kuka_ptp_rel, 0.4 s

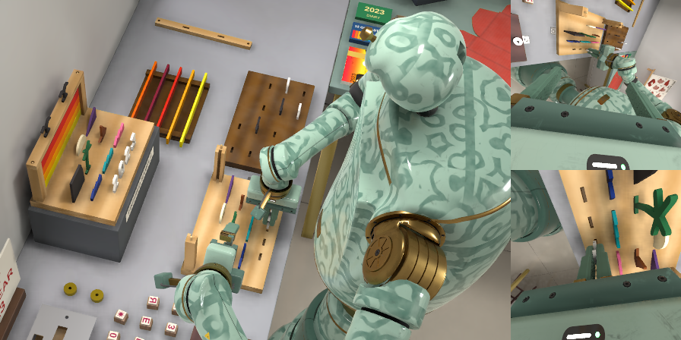R joints 5 28 -49 117 60 -119 10, 241 -137 39, 0 0 -100, 100 -9 0, 5. L joints 32 62 -40 128 125 -75 61, 314 140 298, -9 -77 -64, -7 -63 77, 110. Torso joints 466. Base. Camera 269 944 1628, 1 -61 -80, -99 -13 9

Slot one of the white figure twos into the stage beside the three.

R: PTP_REL {A1 0.03, A2 -0.05, A3 -0.44, A4 -1.56, A5 -1.51, A6 2.32, A7 -1.44}
R: GRIP(0.0)
